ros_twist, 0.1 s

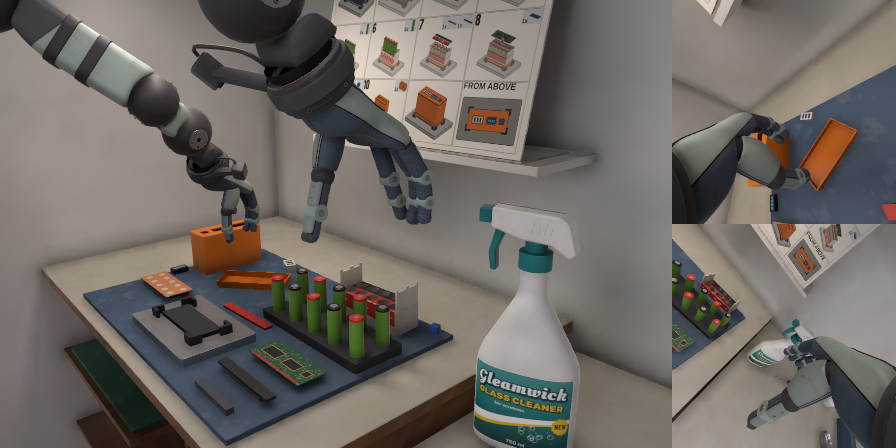R 474 -307 247, 0 0 -100, 100 0 0, 81, tips 13 -10 103, 18 89 104, 3 90 105, -11 90 102. L 583 165 105, 0 0 -100, -85 -52 0, 49, tips 13 -10 105, 20 -72 106, 5 -72 105, -8 -34 55. Base. Camera 192 -672 378, 55 79 -28, 81 -58 -2

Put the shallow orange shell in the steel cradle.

right_twist: {linear: {x: 0.000, y: 0.000, z: 0.000}, angular: {x: 0.00, y: 0.00, z: 0.00}}
right_gripper: {position: 0.081}
right_thumb: {thumb_x: 0.000, thumb_y: 0.000, thumb_z: 0.000}
right_index: {index_x: 0.000, index_y: 0.000, index_z: 0.000}
right_middle: {middle_x: 0.000, middle_y: 0.000, middle_z: 0.000}
right_ring: {ring_x: 0.000, ring_y: 0.000, ring_z: 0.000}
left_twist: {linear: {x: 0.059, y: -0.026, z: -0.144}, angular: {x: -0.07, y: -0.03, z: 0.63}}
left_gripper: {position: 0.058}
left_thumb: {thumb_x: 0.000, thumb_y: 0.000, thumb_z: 0.000}
left_index: {index_x: 0.000, index_y: 0.000, index_z: 0.000}
left_middle: {middle_x: 0.000, middle_y: 0.000, middle_z: 0.000}
left_ring: {ring_x: 0.000, ring_y: 0.000, ring_z: 0.000}
cmd_vel: {linear: {x: 0.000, y: 0.000}, angular: {z: 0.00}}
